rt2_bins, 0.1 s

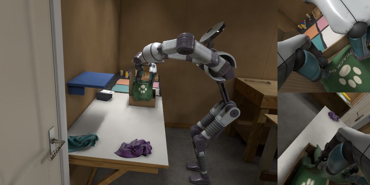R 616 96 1045, 11 0 -99, 0 100 0, 2, tips 21 41 154, 32 63 155, 6 64 155. L 735 96 1046, 11 0 -99, -1 100 0, 2, tips 22 -41 154, 33 -63 155, 6 -65 155. Base. Camera 645 1820 1509, 4 -95 -32, -100 -7 7

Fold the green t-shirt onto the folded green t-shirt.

0 128 126 127 128 128 128 255 128 128 128 128 128 128 128 128 128 128 126 127 128 128 128 255 128 128 128 128 128 128 128 128 128 128 128 128
